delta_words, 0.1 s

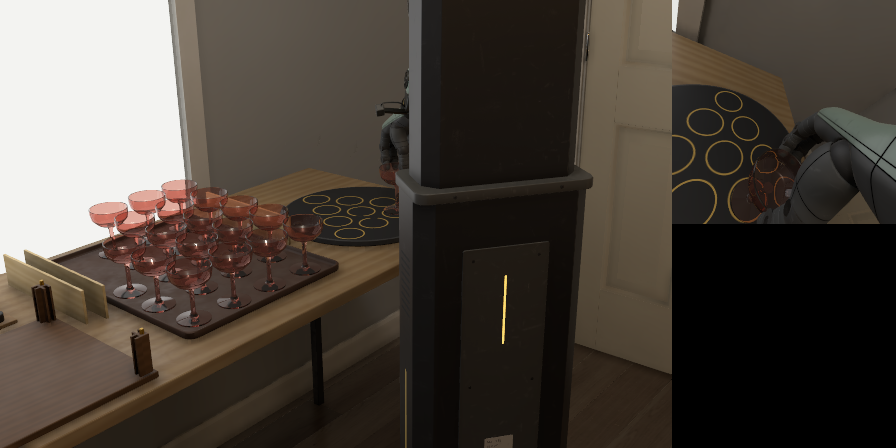R 127 603 1959, 0 100 0, -26 0 96, 74, tips 19 7 149, 31 101 150, 8 101 150, -14 51 68. Camera 1509, -1 35 94, 100 3 0

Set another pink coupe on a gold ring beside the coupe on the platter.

R down 6 tipaway 0 close 15t501513500i499493500m500494500r500500500
